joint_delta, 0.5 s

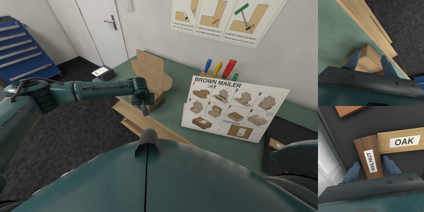R joints 39 85 -96 40 138 -53 -23, 191 -765 28, 2 -1 -100, 63 78 0, 70. L joints 76 22 -97 96 58 -75 76, 490 41 108, 31 -2 -95, 7 100 0, 60. Torso joints 463. Base. Head -4 51. Camera 105 -6 585, 62 -5 -78, -8 -100 0

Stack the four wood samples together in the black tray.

R487476498468516495489500 B500500500
